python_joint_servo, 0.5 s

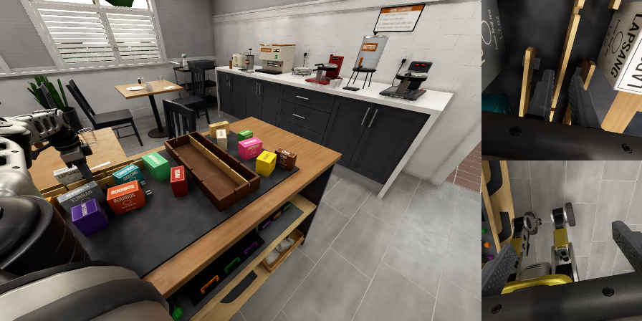R joints 118 55 -88 130 -61 98 -102, 291 -179 266, 0 0 -100, 0 -100 0, 110. L joints 85 90 -110 29 113 -78 102, 180 781 65, 0 0 -100, 25 97 0, 19. Torso joints 441. Base. Head 35 35. Camera 112 51 470, 66 47 -58, 58 -81 0
right.servo_j([2.065, 0.953, -1.535, 2.275, -1.065, 1.709, -1.778])
right.gripper.move(0.110)
left.servo_j([1.478, 1.566, -1.920, 0.502, 1.965, -1.365, 1.788])
left.gripper.move(0.019)
torso.move(0.441)
base.move(0.000, 0.000, 0.000)
head.move(0.618, 0.619)

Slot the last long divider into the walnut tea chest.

left.servo_j([1.376, 1.529, -1.987, 0.463, 2.130, -1.305, 1.752])
